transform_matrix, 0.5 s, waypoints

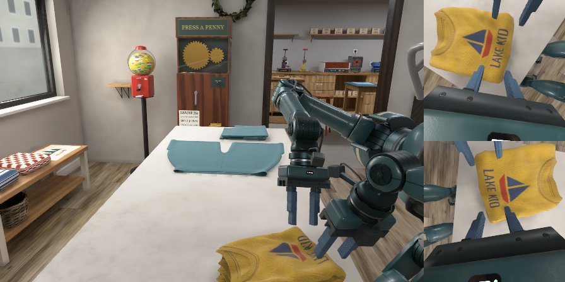R 395 -51 927, 14 37 -92, 99 0 15, 44. L 401 69 927, 15 -38 -91, -99 1 -17, 44. Base. Camera 754 526 1296, -23 -93 -27, -97 24 0
right matrix: -0.056 0.988 0.144 0.395 0.928 -0.001 0.371 -0.051 0.367 0.155 -0.917 0.927; gripper: 0.044
left matrix: -0.067 -0.986 0.151 0.401 -0.926 0.006 -0.377 0.069 0.371 -0.165 -0.914 0.927; gripper: 0.044
base: 0.000 0.000 0.000

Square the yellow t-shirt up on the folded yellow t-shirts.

right matrix: -0.034 0.994 0.101 0.393 0.928 -0.006 0.374 -0.050 0.372 0.107 -0.922 0.889
left matrix: -0.050 -0.993 0.107 0.395 -0.927 0.006 -0.376 0.071 0.373 -0.118 -0.920 0.891
